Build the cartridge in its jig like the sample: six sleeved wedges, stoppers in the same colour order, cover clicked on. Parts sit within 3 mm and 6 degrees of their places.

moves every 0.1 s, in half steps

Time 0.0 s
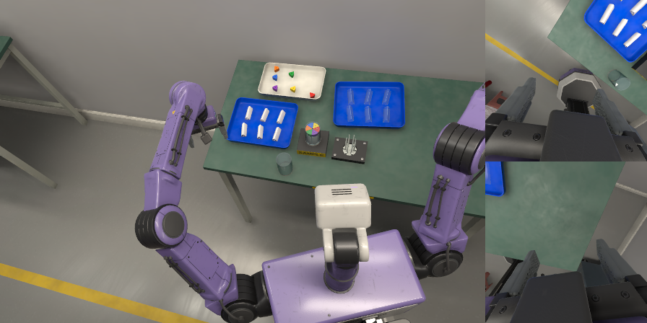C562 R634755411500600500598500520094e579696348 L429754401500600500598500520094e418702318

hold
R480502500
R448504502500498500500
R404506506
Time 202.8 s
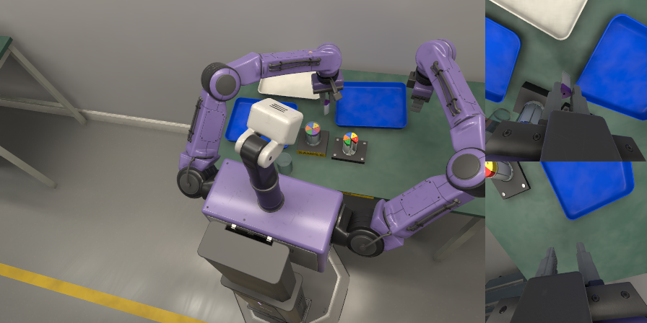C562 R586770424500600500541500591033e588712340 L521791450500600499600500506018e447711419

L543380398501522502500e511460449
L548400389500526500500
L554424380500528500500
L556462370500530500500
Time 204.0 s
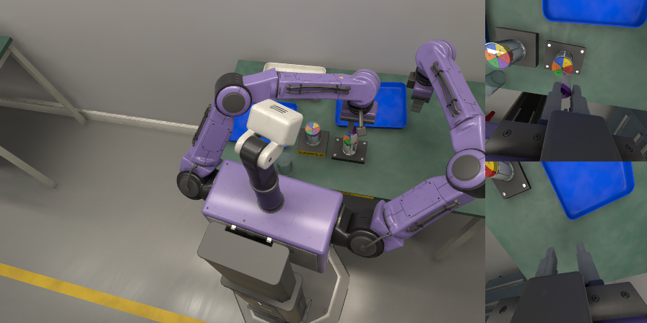C562 R586770424500600500541500591033e588712340 L539774409499600500596501473018e457704403

hold
L500504500
L497510500e497504510
L497516500499500498500
L497518500
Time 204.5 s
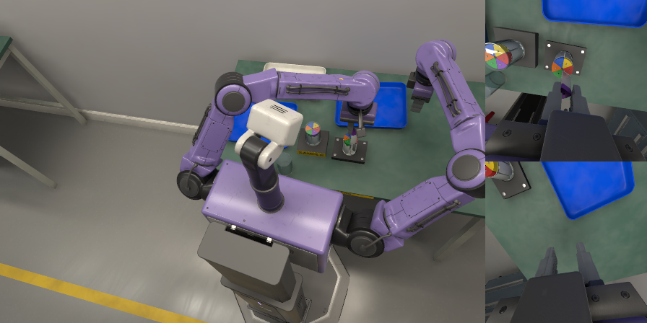C562 R586770424500600500541500591033e588712340 L539776409500600500596500473018e457705404

L500514500
L500508500
hold
hold
hold
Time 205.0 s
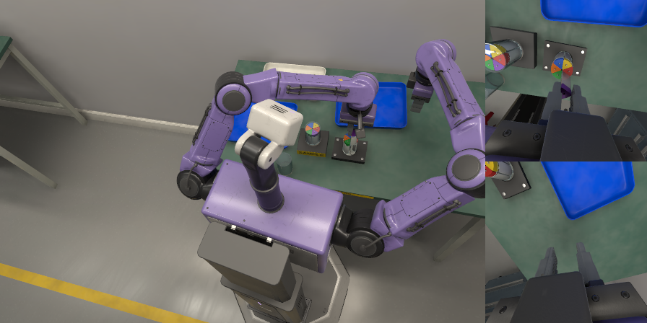C562 R586770424500600500541500591033e588712340 L539777409500600499596500473018e457705405

L498516501
L498534501
L497554500
L499562498
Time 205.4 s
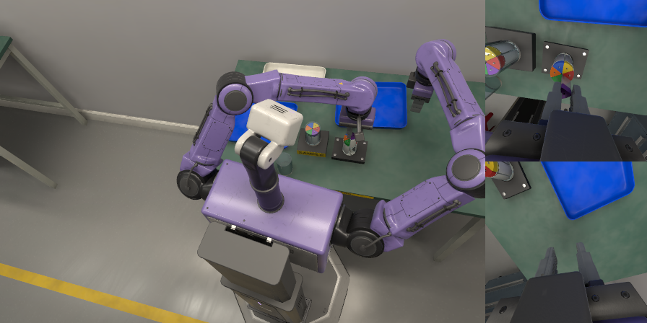C562 R586770424500600500541500591033e588712340 L539783409500600499596500473018e458706406

L499558498
L499548498
L500528500
hold
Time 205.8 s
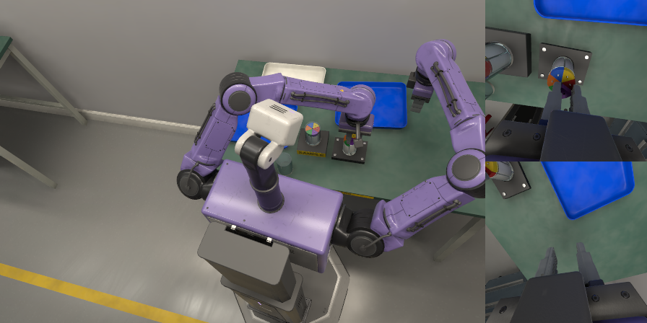C562 R586770424500600500541500591033e588712340 L539791409500600499596500473018e459708406

hold
hold
L500502500500500500516
hold
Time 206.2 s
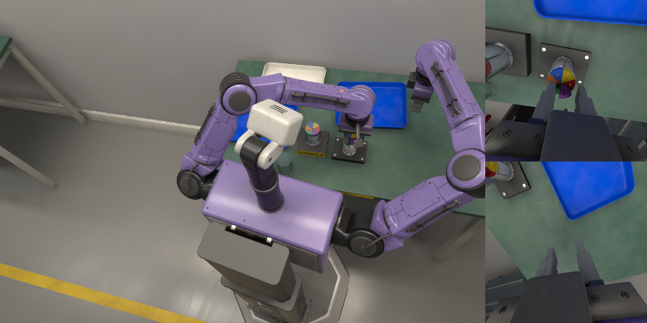C562 R586770424500600500541500591033e588712340 L539791409500600499596500473034e460708406

hold
L500500500
L500498500
L500486500
L500470500
L500460500e490492500
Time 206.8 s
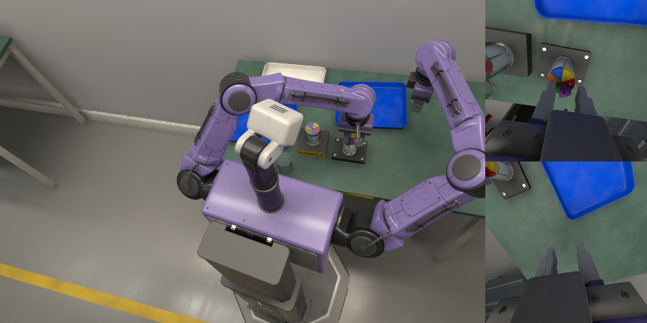C562 R586770424500600500541500591033e588712340 L539789409500600499596500473034e459708406

L500458500
L500470500
hold
hold
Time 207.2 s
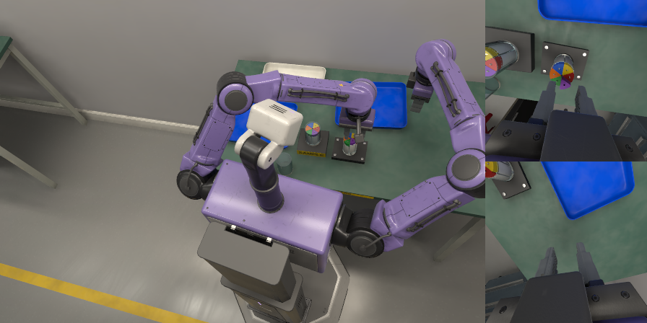C562 R586770424500600500541500591033e588712340 L539784409500600499596500473034e458706406

hold
hold
L497502500500480500500
L497506500500456500500
L494510499501426502500e504490476
